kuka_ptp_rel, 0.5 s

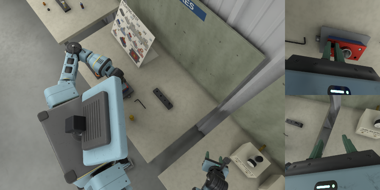R joints 71 72 -38 97 -86 72 -17, 530 -415 277, 52 38 -76, 59 -81 0, 58. L joints 84 65 -86 131 -105 85 -109, 334 270 76, 0 0 -100, -7 100 0, 12. Torso joints 492. Base. Camera 210 -311 1390, 16 33 -93, 85 -53 -4

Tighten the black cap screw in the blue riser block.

R: PTP_REL {A1 0.13, A2 -0.03, A3 0.03, A4 0.01, A5 -0.03, A6 0.09, A7 0.05}
L: PTP_REL {A1 2.92, A2 0.19, A3 -3.10, A4 -0.15, A5 0.84, A6 -1.42, A7 -53.28}
L: GRIP(0.0)
